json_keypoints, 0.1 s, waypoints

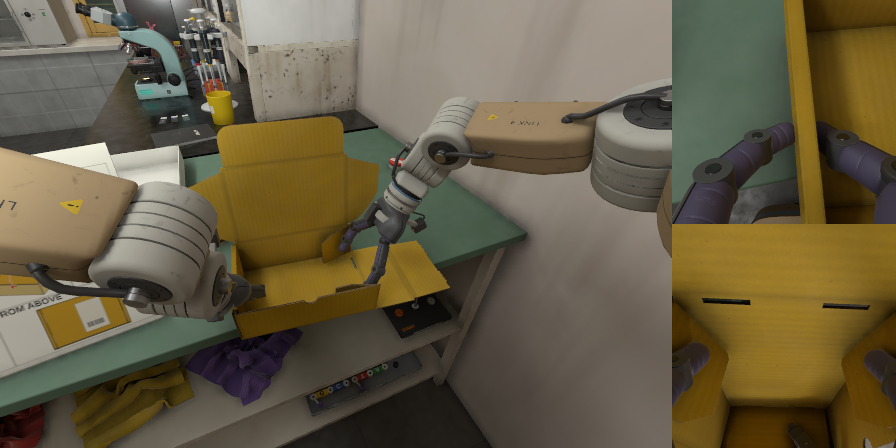R 515 -135 39, -4 51 -86, -100 -6 0, 103, tips 0 -58 146, 0 62 147. L 479 87 42, 57 1 -82, 2 -100 0, 5, tips 0 23 145, 0 1 147. Base. Head -12 38. Camera 120 -19 463, 77 -16 -62, -21 -98 0
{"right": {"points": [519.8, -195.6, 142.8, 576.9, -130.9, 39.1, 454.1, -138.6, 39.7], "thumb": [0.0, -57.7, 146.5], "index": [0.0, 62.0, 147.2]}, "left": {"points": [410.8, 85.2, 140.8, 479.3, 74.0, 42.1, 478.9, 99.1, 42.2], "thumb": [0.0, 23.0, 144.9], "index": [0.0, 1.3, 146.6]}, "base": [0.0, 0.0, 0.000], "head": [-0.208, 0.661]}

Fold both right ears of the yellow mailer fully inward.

{"right": {"points": [517.5, -262.3, 144.7, 562.1, -197.5, 41.3, 462.8, -195.3, 47.7], "thumb": [0.0, -48.7, 146.1], "index": [0.0, 45.2, 146.8]}, "left": {"points": [410.9, 85.0, 140.8, 479.3, 76.5, 42.1, 479.0, 96.5, 42.2], "thumb": [0.0, 17.5, 143.4], "index": [0.0, 11.0, 141.6]}, "base": [0.0, 0.1, 0.000], "head": [-0.202, 0.663]}
